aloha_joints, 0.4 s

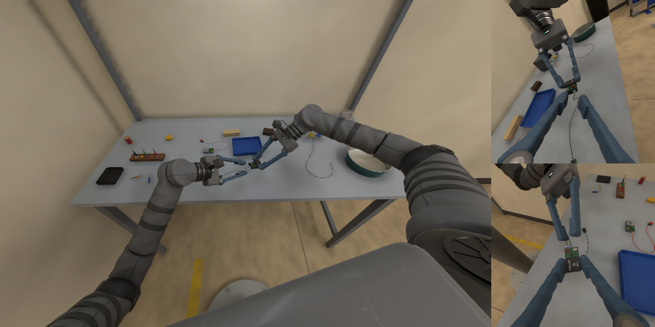R joints 61 58 -67 93 142 -80 122, 522 -202 80, -5 74 -68, 98 17 12, 28. L joints 25 9 -33 108 -146 78 -96, 506 -123 87, 24 -87 -44, -78 10 -62, 22. Camera 96 -22 576, 65 -18 -74, -27 -96 0
[0.429, 0.156, -0.583, 1.878, -2.543, 1.355, -1.671, 0.18, 1.057, 1.012, -1.176, 1.623, 2.477, -1.401, 2.130, 0.23]

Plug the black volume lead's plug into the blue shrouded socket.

[0.479, 0.268, -0.501, 2.018, -2.559, 1.611, -1.430, 0.48, 1.104, 0.957, -1.198, 1.546, 2.441, -1.420, 2.189, 0.00]
